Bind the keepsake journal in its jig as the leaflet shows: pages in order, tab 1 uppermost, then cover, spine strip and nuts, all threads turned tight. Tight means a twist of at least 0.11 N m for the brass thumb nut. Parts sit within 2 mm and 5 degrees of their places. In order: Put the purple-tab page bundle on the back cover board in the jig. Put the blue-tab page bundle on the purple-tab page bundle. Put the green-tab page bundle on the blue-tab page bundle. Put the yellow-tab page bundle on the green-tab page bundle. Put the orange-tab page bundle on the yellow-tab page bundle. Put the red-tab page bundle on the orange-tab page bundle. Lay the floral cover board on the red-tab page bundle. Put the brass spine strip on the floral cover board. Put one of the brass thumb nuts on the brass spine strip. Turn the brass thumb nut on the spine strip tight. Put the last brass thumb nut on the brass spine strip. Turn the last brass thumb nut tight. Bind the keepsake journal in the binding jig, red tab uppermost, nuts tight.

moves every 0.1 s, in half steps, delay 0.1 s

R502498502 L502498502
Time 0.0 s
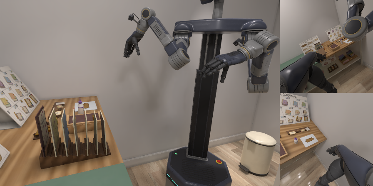C515 R487506490500598482429513570096t515488623i521606624m504606625r487607622l472604602e552510462 L581528420467592523593528522096t515512623i521394624m504394625r487393622l472396602e659542454

Rm500498500
Ri498500500m500481499r500489501l500498501
Ri496500500m500456485r500458494l502476507
Ri495500500m502445462r502437467l506446496
Rm502459456r503450448l507439468
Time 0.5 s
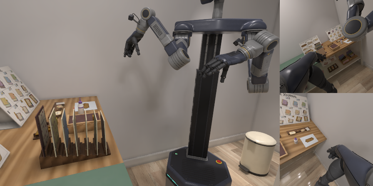C515 R487506490500598482429513570085t515488623i518605624m504572617r487576620l473589608e552510462 L581528420467592523593528522096t515512623i521394624m504394625r487393622l472396602e659542454

Ri498500500m502483469l505462455
Rl501489465
Rm500499494l500500486
Rt500501500i500499500m500500496r500501495l500501494
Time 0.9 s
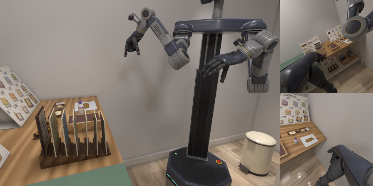C515 R487506490500598482429513570071t515488623i516605624m506544578r490540571l479538566e552510462 L581528420467592523593528522096t515512623i521394624m504394625r487393622l472396602e659542454

Rt500509501i500491501 L512494488498496502500
Rt500513501i500489501r500500497 L524484468498492502500
Rt500515501i500485501 L541476450498488504500
Rt500513500i500486500 L551470439496484506500
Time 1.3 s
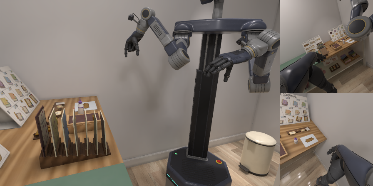C515 R487506490500598482429513570056t515498624i516595625m506544575r490540567l478539560e552510462 L584525415465592521592529526096t515512623i521394624m504394625r487393622l472396602e659541453

Rt500513500i500487500 L559464431496480506500
Rt500514500i500488500 L563462431496480506500
Rt500512500i500488500 L567462435494482506500
Rt500510500i500488500 L569464439494482504500
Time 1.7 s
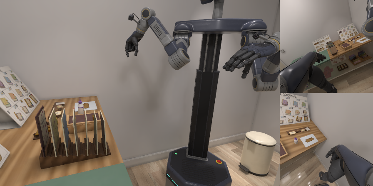C515 R487506490500598482429513569031t515515624i516578625m506544575r490540566l478539560e552510462 L596518400459590513586534538096t515512623i521394624m504394625r487393622l472396602e663538448

Rt500509500i500488500 L573462443494480504500
Rt500509500i500489500 L575462447494480506500
Rt500510500i500495500 L577462451494482506500
Rt500506500i500495500 L578460453496482506500
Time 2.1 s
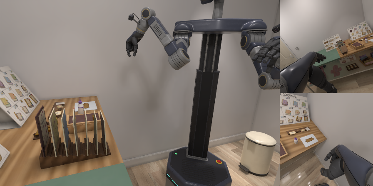C515 R487506490500598482429513570012t515526625i516564626m506544574r490540566l478539560e552510462 L612510386454589502578539548096t515512623i521394624m504394625r487393622l472396602e668534444

Rt501510497i502488496m500500499r500500498l500500499 L570464461496484504500
Rt500502500i500498500m500500499r500500499 L558470469496486504500
Rt501510497i501491497 L538480480496490502500
Rt502521492i503482492m500500497r500501498l501501498 L516490494
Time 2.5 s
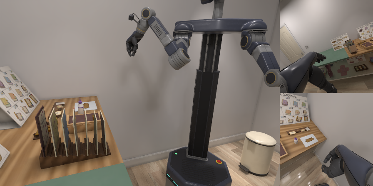C515 R487506490500598482429513570001t516534623i517557624m506544574r490540565l478539559e552510462 L626503378451587494571544555096t515512623i521394624m504394625r487393622l472396602e674530440

Rt500501500i500499500m500500501r500500501l501500500
Rt500508498i501493498m500500499r500500499l500500499
Rt499493503i499509503m500500502r500500502l500500502 L500500502
Rl500500501
Ri499508502
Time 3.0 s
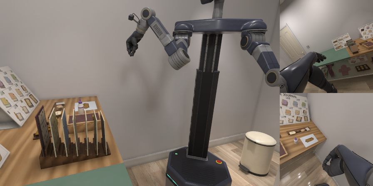C515 R487506490500598482429513570000t516540623i517553623m506544573r490540565l479539559e552510462 L627502377451587493571544556096t515512623i521394624m504394625r487393622l472396602e674530440

R502498504 L502498504
Rt500499500
hold
hold
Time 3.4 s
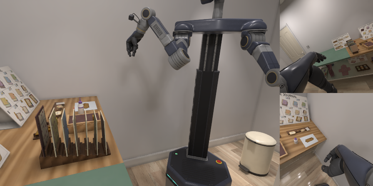C515 R488506490500598482429513570003t515534625i516560625m506544574r490540566l479539560e552510462 L627502377451587493571544556096t515512623i521394624m504394625r487393622l472396602e674530440

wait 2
R500496502500500502500
R498490502500500506500
R494482502502500510500e492508506
R492476502504502512500e488512508
R490472500504502514500e488512508
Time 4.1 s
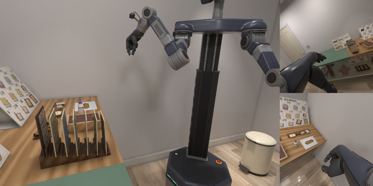C515 R487504490496598483429509570003t515534625i516560625m506544574r490540566l479539560e551511462 L627502377451587493571544556096t515512623i521394624m504394625r487393622l472396602e674530440

R490466500504500518500e486512510
R490462498504500522500e486516512
R490456494506500526500e484518514
R492452490508500528500e480520518
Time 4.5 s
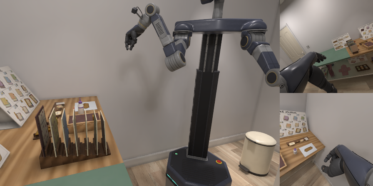C515 R483495489480597487429495570003t515534625i516560625m506544574r490540566l479539560e548513464 L627502377451587493571544556096t515512623i521394624m504394625r487393622l472396602e674530440

R494450486508498528500e478520520
R496448482508496530500e478520520
R500448478510496532500e478522522
R504450470512494534500e476524526
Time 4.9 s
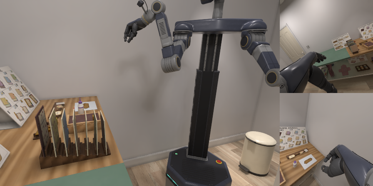C515 R481484485459591492431475568003t515534625i516560625m506544574r490540566l479539560e543517468 L627502377451587493571544556096t515512623i521394624m504394625r487393622l472396602e674530440

R508452464512492534500e474524530
R512458458514488534500e476522530
R518464452514486532500e474522532
R525472446516484532500e474522534
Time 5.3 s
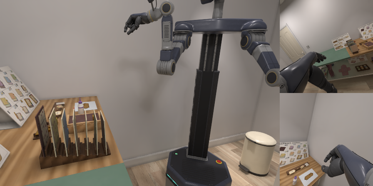C515 R482474477438578498436451559003t515534625i516560625m506544574r490540566l479539560e538522474 L627502377451587493571544556096t515512623i521394624m504394625r487393622l472396602e674530440

R529482440518482530500e476522536
R531494436518482528500e478522536
R535504432518480526500e480522536
R539516430520476524500e480520538
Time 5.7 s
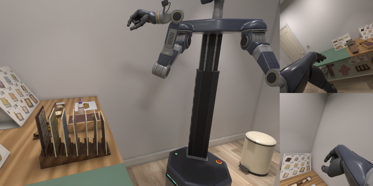C515 R488470463422562498443430543003t515534625i516560625m506544574r490540566l479539560e532527482 L627502377451587493571544556096t515512623i521394624m504394625r487393622l472396602e674530440

R543524430520472522500e480518538
R549530429518468522500e480514536
R555532425518464522500e480510534
R561530421518456520500e480504532
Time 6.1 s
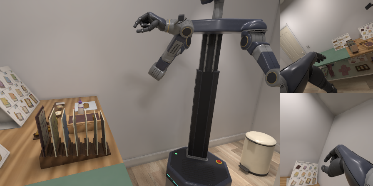C515 R498476446413548489450415520003t515534625i516560625m506544574r490540566l479539560e527531490 L627502377451587493571544556096t515512623i521394624m504394625r487393622l472396602e674530440

R573528417516448520500e478498528
R585530417514440518500e476490524
R599534421514436514500e472488522
R609540429516432510500e472482520
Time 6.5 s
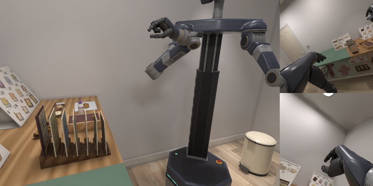C515 R514483426417539459461408490003t515534625i516560625m506544574r490540566l479539560e522531497 L627502377451587493571544556096t515512623i521394624m504394625r487393622l472396602e674530440

R617550441518432506500e472480520
R620562457520434502500e474480520
R618570473520438498500e474480520
R612574489522442494500e476482520
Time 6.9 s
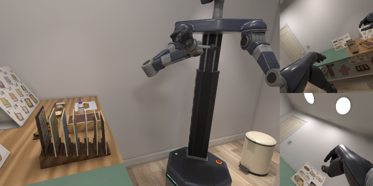C515 R541496413443544431477411462003t515534625i516560625m506544574r490540566l479539560e517527501 L627502377451587493571544556096t515512623i521394624m504394625r487393622l472396602e674530440

R602576505524448490500e478482520
R592574517524454490500e480482518
R582568523524460488500e482484516
R570562529522466488500e486486514
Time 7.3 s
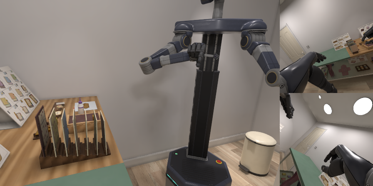C515 R563513414474560424489420441003t515534625i516560625m506544574r490540566l479539560e512523505 L627502377451587493571544556096t515512623i521394624m504394625r487393622l472396602e674530440

R560554531520472490500e488488512
R548546530518478490500e490490510
R536536526514482492500e492490508
R524524520510488494500e492492506
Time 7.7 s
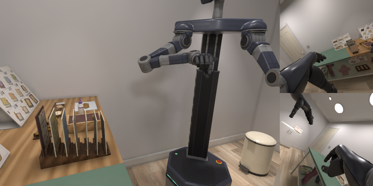C515 R576526420493572431496430428003t515534625i516560625m506544574r490540566l479539560e510521507 L627502377451587493571544556096t515512623i521394624m504394625r487393622l472396602e674529440

R514514512506494496500
R508506506
R504500504502498500500
hold
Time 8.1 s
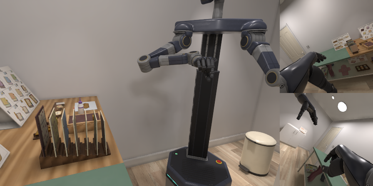C515 R579528422498574433497433426003t515534625i516560625m506544574r490540566l479539560e509520508 L627502377451587493571544556096t515512623i521394624m504394625r487393622l472396602e674530440

R500498502
hold
Re494486492
Re488466482
Re486456476
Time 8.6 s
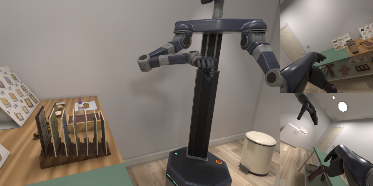C515 R579528422498575434498434425003t515534625i516560625m506544574r490540566l479539560e508519508 L627502377451587493571544556096t515512623i521394624m504394625r487393622l472396602e674530440

Re490466482
hold
hold
hold
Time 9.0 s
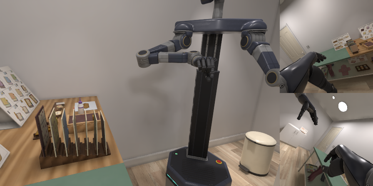C515 R579528422498575434498434425003t515534625i516560625m506544574r490540566l479539560e506512504 L627502377451587493571544556096t515512623i521394624m504394625r487393622l472396602e674530440

B502499498
B507495494
B515491489
B522486483
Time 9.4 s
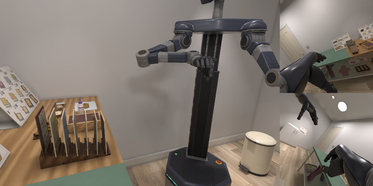C515 R576528422497575434497433425003t515534625i516560625m506544574r490540566l479539560e505512504 L624502376451587494571544555096t515512623i521394624m504394625r487393622l472396602e673530439

L492502498 B529482478
B535478473
B540474468
B544470465
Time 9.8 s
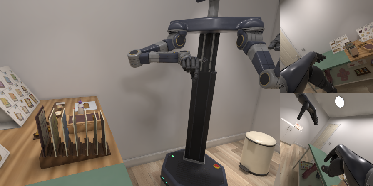C515 R556529415492575434492434426003t515534625i516560625m506544574r490540566l479539560e493512503 L600502366451587498575544550096t515512623i521394624m504394625r487393622l472396602e656530427

B548468462
B551466459
B553465458
B554464457
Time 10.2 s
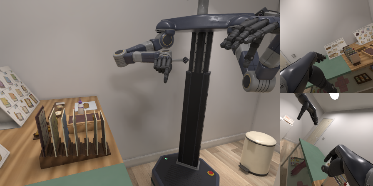C515 R522528408485575435483434427003t515534625i516560625m506544574r490540566l479539560e470512503 L560502354451587504580544540096t515512623i521394624m504394625r487393622l472396602e623530409

B554464457
B553465458
B551466459
B548468461
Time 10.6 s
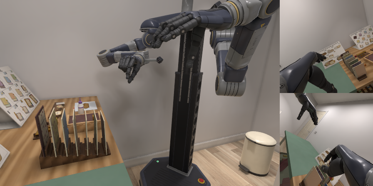C515 R484529405477575438474434430003t515534625i516560625m506544574r490540566l479539560e445512506 L514502347452587510585543529096t515512623i521394624m504394625r487393622l472396602e585530393

B544471465
B540474468
L506498502500500502500 B535477472
B529481477
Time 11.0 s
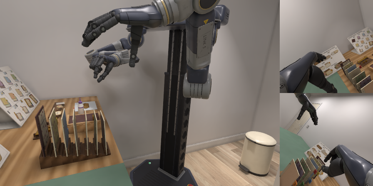C515 R453529407470575441466434433003t515534625i516560625m506544574r490540566l479539560e425512512 L478502346453587515588543520096t515512623i521394624m504394625r487393622l472396602e551530383

B522486483
B515491488
B508495494
hold
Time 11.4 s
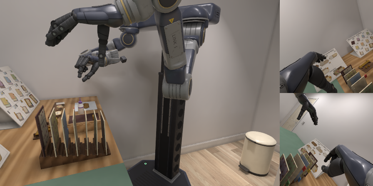C515 R440529409468575442463434435003t515534625i516560625m506544574r490540566l479539560e415512515 L461502347454587517588544516096t515512623i521394624m504394625r487393622l472396602e534530380

hold
hold
hold
hold
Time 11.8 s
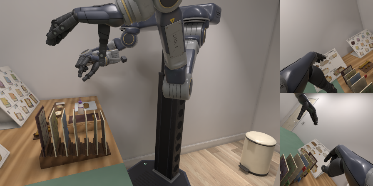C515 R440528409467575442463434435003t515534625i516560625m506544574r490540566l479539560e414512516 L462502347453587517588544516096t515512623i521394624m504394625r487393622l472396602e533530380

hold
hold
hold
R502500502 L502500502
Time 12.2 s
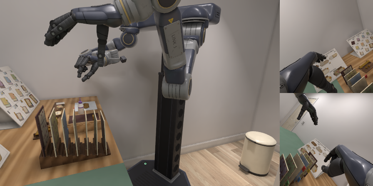C515 R440528409467575442463434435003t515534625i516560625m506544574r490540566l479539560e414512515 L461502347454587517588544516096t515512623i521394624m504394625r487393622l472396602e533530380

R502510502e500510500 L502510502e500510500
R502526500e500526498 L502524502e500524500
R500534500e500536498 L502534500e498534498
R500532502e498534500 L500532500e498534498
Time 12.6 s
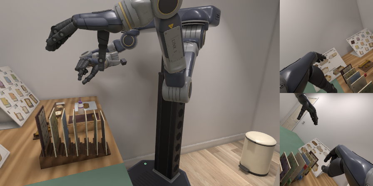C515 R440533409467575442463434435003t515534625i516560625m506544574r490540566l479539560e414515515 L461506347454587517588544516096t515512623i521394624m504394625r487393622l472396602e533533380

R502520502e498522500 L500520502e498522498
hold
hold
hold
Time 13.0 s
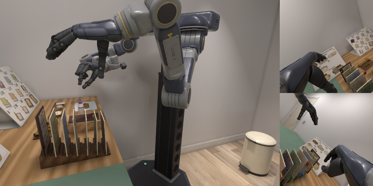C515 R440536409467575442463434435003t515534625i516560625m506544574r490540566l479539560e414520515 L461510347454587517588544516096t515512623i521394624m504394625r487393622l472396602e532538380

hold
hold
R504504500496504492500
R508508498494508482500
R512512496492510476500
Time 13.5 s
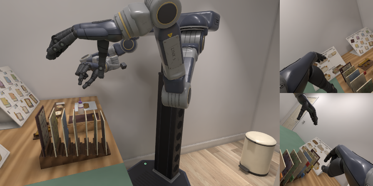C515 R440537409468575442461434436003t515534625i516560625m506544574r490540566l479539560e415521515 L461510347454587517588544516096t515512623i521394624m504394625r487393622l472396602e533537380

R512514494490512472500
R512516494488512470500
R514516494488512470500e524540492 L502498502
R514516494488514470500e526538490
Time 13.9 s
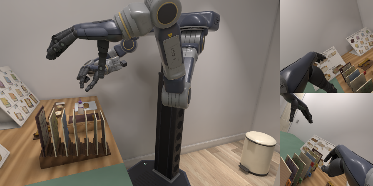C515 R443540407479576439443440445003t515534625i516560625m506544574r490540566l479539560e420531514 L461510347454587517588544516096t515512623i521394624m504394625r487393622l472396602e533537380

R514516494488514470500e530540492
R514516494488512470500e532540496
R514516494488512470500e532538496
R512518494488514470500e532536496
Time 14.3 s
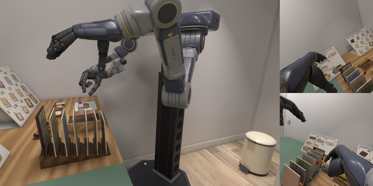C515 R446543405489574434427449455003t515534625i516560625m506544574r490540566l479539560e426540512 L461510347454587517588544516096t515512623i521394624m504394625r487393622l472396602e533537380

R512518496488514470500
R514518496488512470500
R514518494490512470500
R514518494490512470500
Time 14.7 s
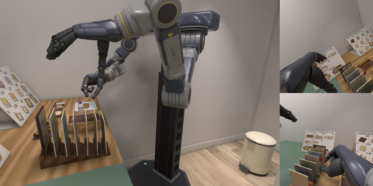C515 R449547403500569427411467468003t515534625i516560625m506544574r490540566l479539560e434548512 L461510347454587517588544516096t515512623i521394624m504394625r487393622l472396602e533537380

R516518494488512470500
R514518494488512470500e534524498
R512518492490512472500e530520494
R512520484492508480500
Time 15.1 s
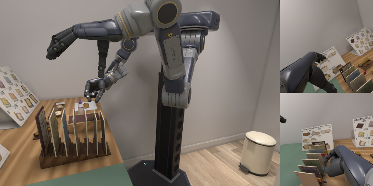C515 R452551401508562422403486479003t515534625i516560625m506544574r490540566l479539560e442554512 L461510347454587517588544516096t515512623i521394624m504394625r487393622l472396602e533537380

R510522476494506488500
R506520476498504494500
R506516480
R504510488
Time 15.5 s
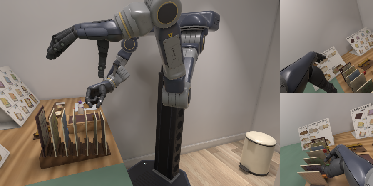C515 R454556396511558419401496484003t515534625i516560625m506544574r490540566l479539560e447557509 L461510347454587517588544516096t515512623i521394624m504394625r487393622l472396602e533537380

hold
hold
hold
hold
R502504496
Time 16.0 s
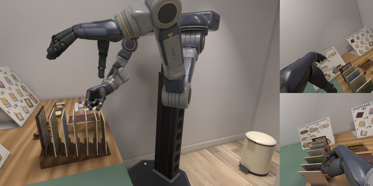C515 R455557395511558419401496485003t515534625i516560625m506544574r490540566l479539560e448557508 L461510347454587517588544516096t515512623i521394624m504394625r487393622l472396602e533537380

R504510490
R504514484
R504516484
R506516486498498498500
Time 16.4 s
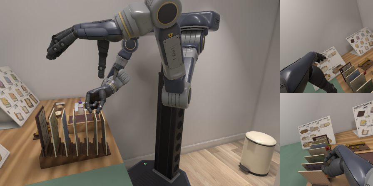C515 R455560392511558419401496484003t515534625i516560625m506544574r490540566l479539560e448558506 L461510347454587517588544516096t515512623i521394624m504394625r487393622l472396602e533537380

R504512488
R500506494500500500500
hold
hold
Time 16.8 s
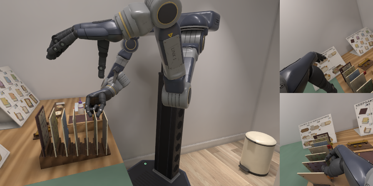C515 R456562389512557419401497484003t515534625i516560625m506544574r490540566l479539560e449558504 L461510347454587517588544516096t515512623i521394624m504394625r487393622l472396602e533537380

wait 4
R500498504
hold
hold
R502500502
Rt500506500i500495500
hold
